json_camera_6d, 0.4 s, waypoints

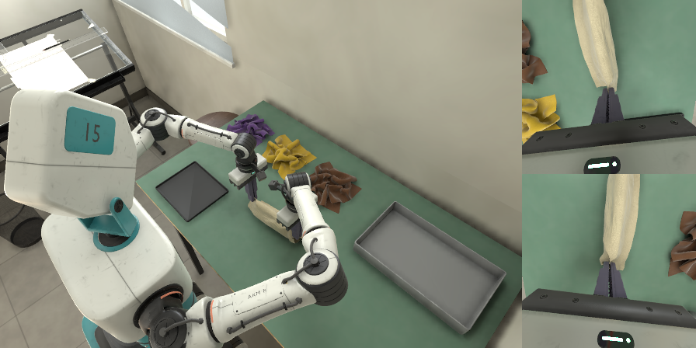R 118 195 1089, 8 65 76, 73 -56 40, 3. L -30 81 1201, 8 64 76, -73 56 -39, 3. Base. Camera 1025, -7 -65 -76
{"right": {"position": [0.118, 0.195, 1.089], "rotation": [-0.682, -0.520, 0.514, 0.728, -0.556, 0.402], "gripper": 0.003}, "left": {"position": [-0.030, 0.081, 1.201], "rotation": [0.676, 0.527, -0.515, -0.732, 0.555, -0.394], "gripper": 0.003}, "base": [0.000, 0.000, 0.000]}

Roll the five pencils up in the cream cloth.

{"right": {"position": [0.111, 0.195, 1.079], "rotation": [-0.682, -0.520, 0.514, 0.727, -0.556, 0.402], "gripper": 0.000}, "left": {"position": [-0.038, 0.081, 1.191], "rotation": [0.677, 0.526, -0.515, -0.732, 0.556, -0.395], "gripper": 0.000}, "base": [0.000, 0.000, 0.000]}
